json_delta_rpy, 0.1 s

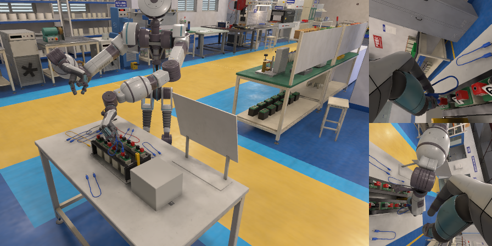R 750 -341 424, 65 16 -75, -11 99 12, 9, tips 21 37 154, 23 78 155, 9 54 92. L 894 -109 200, 31 56 -76, -93 35 -13, 0, tips 21 -46 153, 24 -73 155, 9 -55 79. Base. Camera 2112 277 920, -90 -1 -44, -3 100 3

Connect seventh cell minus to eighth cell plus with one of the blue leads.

{"left": {"position": {"x": 0.4, "y": 0.9, "z": -2.3}}}
